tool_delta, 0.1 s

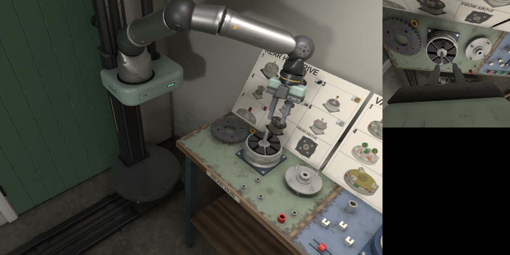R 283 585 733, -17 95 -25, 80 -1 -60, 31. Base. Camera 1559, 1 65 76, 100 -1 0

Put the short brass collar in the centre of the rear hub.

R530469520506525530500
